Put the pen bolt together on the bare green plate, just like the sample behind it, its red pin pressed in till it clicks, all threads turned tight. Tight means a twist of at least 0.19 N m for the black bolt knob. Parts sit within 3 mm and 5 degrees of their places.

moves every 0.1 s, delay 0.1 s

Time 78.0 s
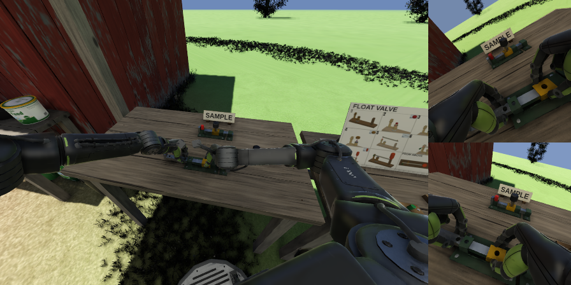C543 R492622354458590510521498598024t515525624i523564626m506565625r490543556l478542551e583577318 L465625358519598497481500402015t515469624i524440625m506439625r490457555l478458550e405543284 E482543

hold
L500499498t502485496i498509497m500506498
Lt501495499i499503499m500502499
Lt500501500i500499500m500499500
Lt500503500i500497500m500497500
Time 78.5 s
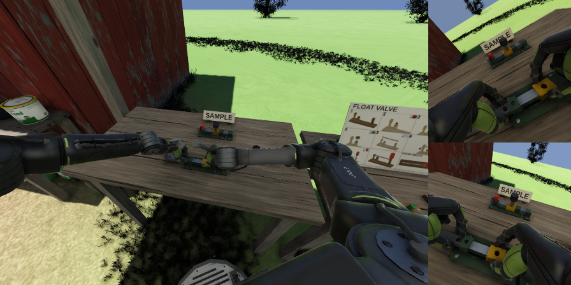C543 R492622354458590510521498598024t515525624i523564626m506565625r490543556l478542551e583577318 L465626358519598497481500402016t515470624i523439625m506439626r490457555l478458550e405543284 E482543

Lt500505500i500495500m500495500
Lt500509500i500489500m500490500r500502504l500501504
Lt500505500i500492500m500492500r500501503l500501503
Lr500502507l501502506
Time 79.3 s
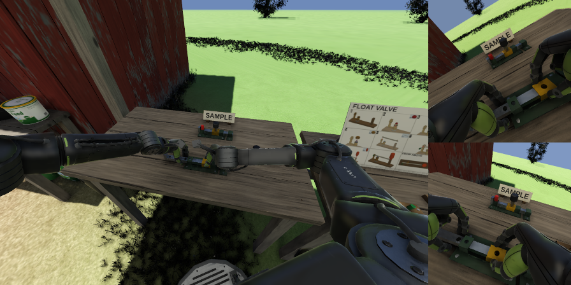C543 R492622354458590511521498598024t515525624i523565626m506565626r490543556l478542551e583577318 L465625358519598497481500402035t515478624i524428625m506428626r490459562l478460556e405543284 E482543

L500476498r500500502
L498469498500500499500r500500502l501500502e495483494
L493469499500500497500e492485492
L484477500499500493500r500500502
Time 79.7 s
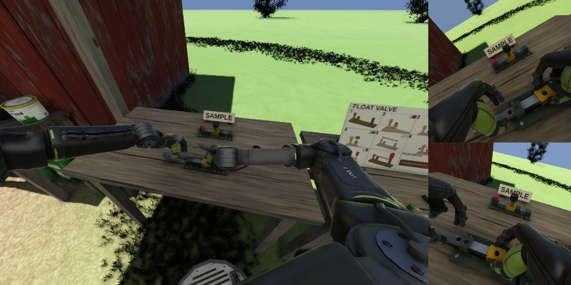C543 R491623354458590510521498598024t515525624i523565626m506565626r490543556l478542551e583577318 L464616358520598497481501402035t515478624i524428625m506428626r490459565l479461559e404538282 E482543

L475488500497500489500
L462497502496501483500
L451502504496501478500
L444506503495501476500
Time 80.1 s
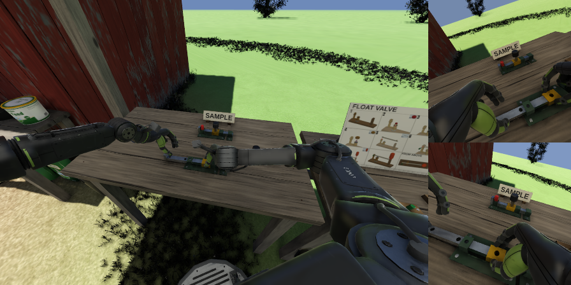C543 R491623354458590510521498598024t515525624i523565626m507565626r490543556l478542551e583577318 L452611359539592492481500402035t515478624i524428625m506428626r490459566l479461560e394544276 E482543

L447507502495501477500
L458508501497501480500
L472510500498501485500
L485518498499501491500
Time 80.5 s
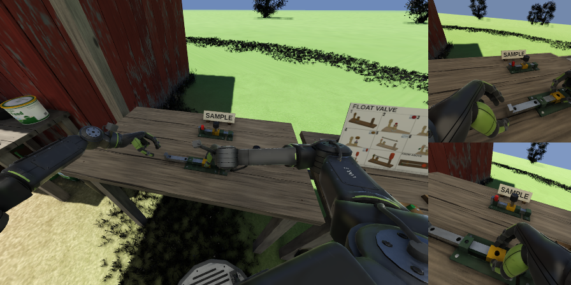C543 R492623354459590511521498598024t515525624i523565626m506565626r490543556l478542551e584577318 L431615360567573486480500402034t515478624i524428625m506428626r490459566l479460560e389568269 E482543

L494524496500501496500e509517503
L503524494500500499500e505512501
L510520494e503509499
L516512494
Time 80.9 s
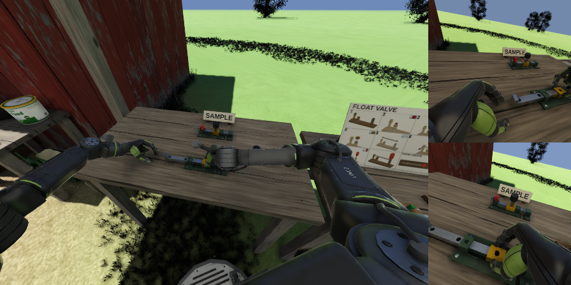C543 R492623354459590511521498598024t515525624i523565626m506565626r490543556l478542551e583577318 L431624358570570486480500402034t515478624i524428625m506428626r490459566l479460560e391573269 E482543

L519504494
L525500494
L529499493
L533498493
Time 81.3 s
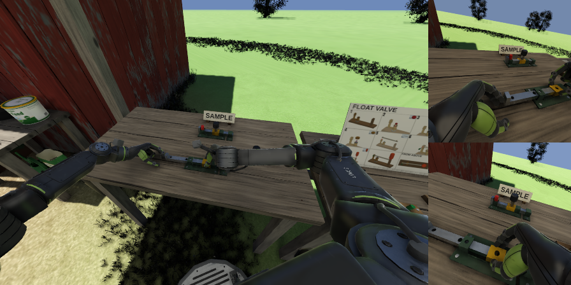C543 R492623354459590511521498598024t515525624i523565626m506565626r490543556l478542551e583577318 L439627357570571486480500402034t515478624i523429625m506428626r490459566l479460560e390575267 E482543

L535499492
L535499492e502495505
L533498493
L527498494
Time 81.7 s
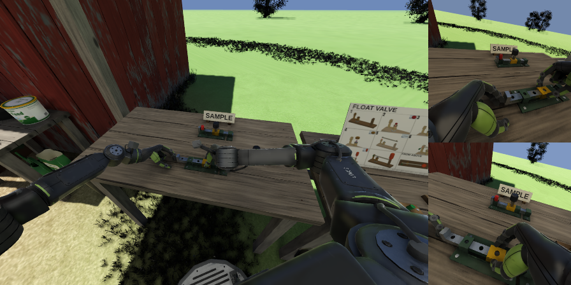C543 R492623354459590511521498598024t515525624i523565626m506565626r490543556l478542551e583577318 L453627353570570486480500402034t515478624i523429625m506428626r490459566l479460560e390574267 E482543

L521499495i501499500
L515499496
L513499497
L508498498
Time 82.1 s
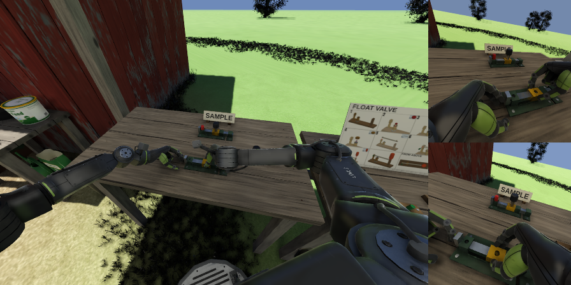C543 R492623354459590511521498598024t515525624i523565626m506565626r490543556l478542551e583577318 L461627352570570486480500402034t515478624i524429625m506428626r490459566l479460560e391572269 E482543

Li501499501
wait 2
Rt501511497i500495498m499495498
Rt500499500i500499500m500499500
Rt500498500i500502500m500502500 Li502498501
Rt500496500i499504500m500504500
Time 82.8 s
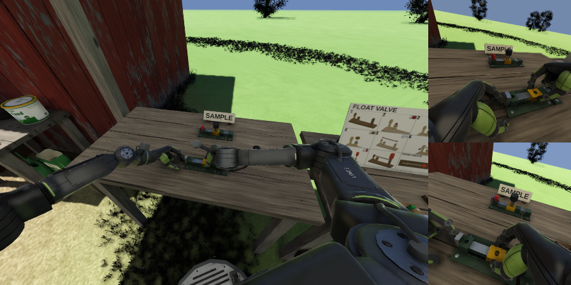C543 R492623354459590511521498598027t515523624i523566626m506566626r490543556l478542551e584577318 L462627352570570487481500402034t515478624i523430626m506428626r490459566l479460560e391572269 E482543

Rt500495500i500508500m500508500r500499502l500499501 Li502497500
Rt500496500i500506500m500506500r500498506l501497503 L505499497i502497500
R501499499t500500501r500499504l500499504
Rt500502500r500497504l501498504 Li502497500
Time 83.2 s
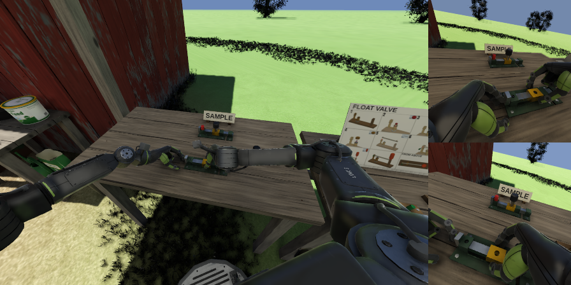C543 R492623354459590511521498598038t515519624i523572626m506573626r490541559l478540553e584577318 L461627352570571487481500402034t515478624i523429625m506428626r490459566l479460560e391572269 E482543

R501493499m500499500r500499505l501499506 L500499499
R501481499 L491498501
R502468499r500501503 L483496506500501499500i502498501
R502460500r500500502 L478494511500500498500i500501500
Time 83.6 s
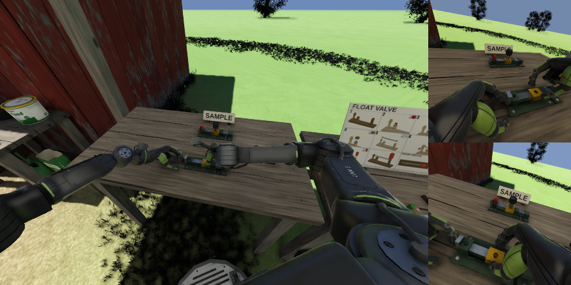C543 R492616354458590511521498598036t515522624i523573626m506572626r490540565l479539559e583574319 L457626353570570486480500402036t515478624i525426625m506428626r490459566l479460560e390573269 E482543

R505461500499501499500r500500501 L478490518499500497500i499502500
R512469500499502498500 L479485525499500496500i498502500
R524481502499503496500i500499500 L483483526499500495500
R537490503498505494500 L488486520499500496500
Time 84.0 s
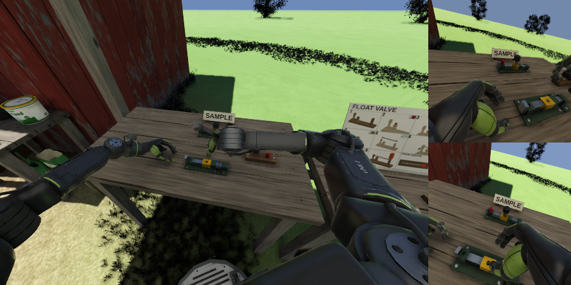C543 R498603354462592511524498597036t515522624i523573626m506572626r490540566l479539559e587567319 L449621363574566485480500402035t515478624i524428626m506428626r490459566l479460560e397575274 E482543

R547494504497506492500 L493490512500500498500
R553496504497507491500
R555497505497508490500 L499498500
R555498505496508490500
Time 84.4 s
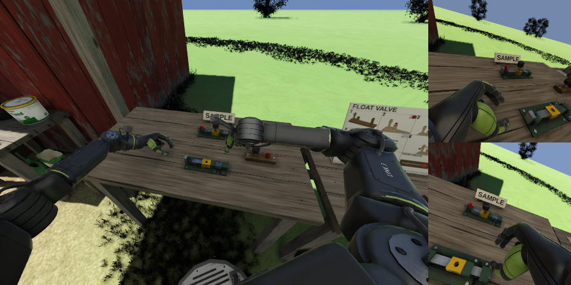C543 R517602356473596510532499595035t515522624i523572626m506572626r490540566l479539559e596563314 L447619366575564484480500402034t515478624i524428626m506428626r490459566l479460560e400574276 E482543

R556498505496507490500t500501500m500499500
R556498505496507490500
R556497506495508490500i500499500
R556497506495508491500
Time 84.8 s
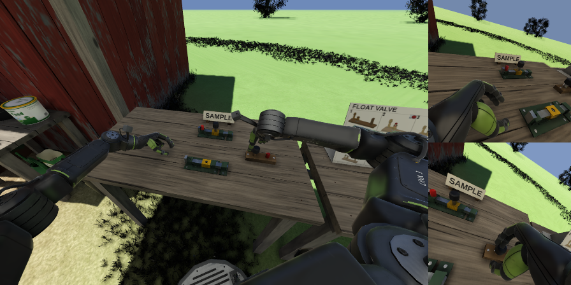C543 R545602359490599505544500590034t515522624i523572626m506571626r490540566l479539559e609558303 L447619367575564485480500402034t515478624i524428626m506428626r490459566l479460560e400574277 E482543

R549498504496507492500
R538499503497505493500
R524502502498503495500
R511507500 L499499499500500499500
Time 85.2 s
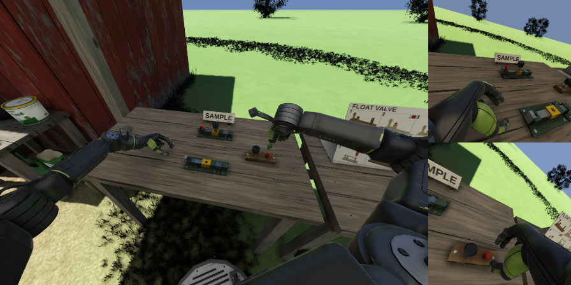C543 R562602361499600501551500586034t515522624i523571626m506571626r490540566l479539559e614556297 L447619367575564485480500402034t515478624i524428626m506428626r490459566l479460560e400574277 E482543

R503508499500501499500
hold
R499499499500500500500
hold
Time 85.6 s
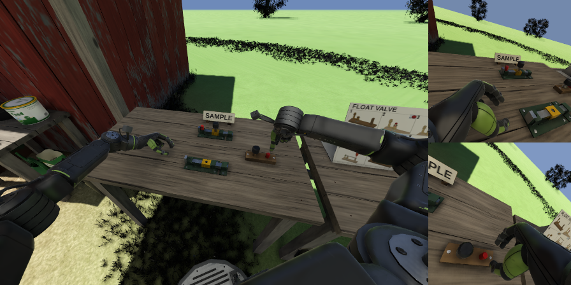C543 R563604361500600500551500586034t515522624i523571626m506571626r490540566l479539559e615557296 L447619367576564484480500402034t515478624i524428626m506428626r490459566l479460560e400575277 E482543

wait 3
R498499499 L499498498
hold
L499499498
hold
hold
R497510500
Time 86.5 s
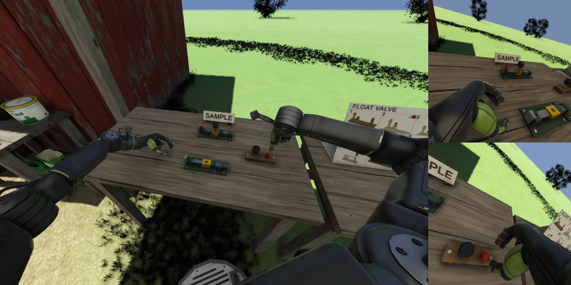C543 R563604361500600500551500586034t515522624i523571626m506571626r490540566l479539559e614557296 L447619366575564484480500402034t515478624i524428626m506428626r490459566l479460560e400575277 E482543

R496521502
R496527501 L499499499
R498526500t500504500i501495500m500494500
R500521499
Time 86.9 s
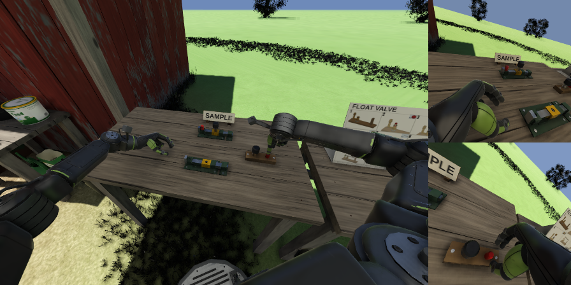C543 R562612362500600500551500586034t515522624i523571626m506571626r490540566l479539559e613559298 L447619367575564484480500402034t515478624i524428626m506428626r490459566l479460560e400575277 E482543

R500515498t500504500i500494500m500494500
R499507498t500504500i500494500m500494500
Rt500504500i500494500m500494500
Rt500504500i500494500m500494500
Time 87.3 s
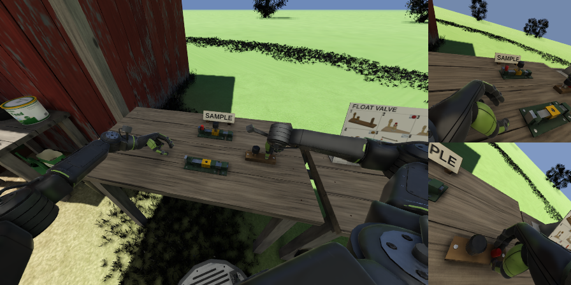C543 R562620362500600500551500586022t515527624i524564626m506564626r490540566l479539559e613561298 L447619367575564484480500402034t515478624i524428626m506428626r490459566l479460560e400575277 E482543

R500498499t500504500i500494499m500494499
Rt500504500i500494499m500494499
Rt499500500i500498500m500499500
Rt500506499i499498500m500498499
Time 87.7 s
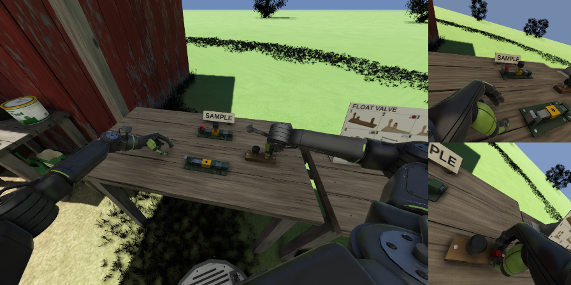C543 R562619362500600500551500586012t515530625i524557625m506557626r490540566l479539559e613561298 L447619367575564484480500402034t515478624i524428626m506428626r490459566l479460560e400575277 E482543

Rt501511497i499497499m500496498r500500497l500500498
R499497499t501514496i498494498m500494497l501500497
R499487499r500500497
R499474499t501513496i498492497m499491496r500500497l501501497
